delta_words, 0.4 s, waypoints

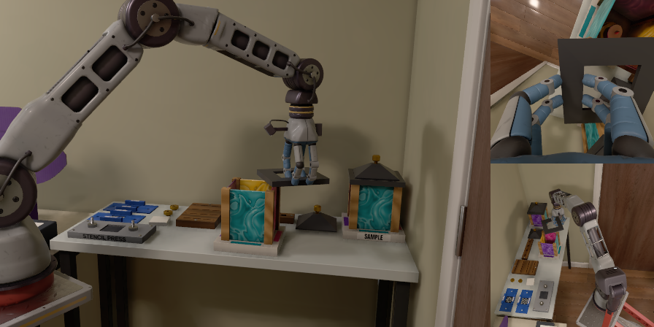R 138 265 1106, 1 100 0, -23 0 97, 27, tips 19 -21 145, 18 22 146, -18 22 146, -18 -22 146. Base. Camera 470, 0 20 98, 100 -1 0

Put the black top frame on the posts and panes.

R left 35 down 7 away 36 ccw 32 close 15t500525489i500463481m500464481r500536482 B500500500
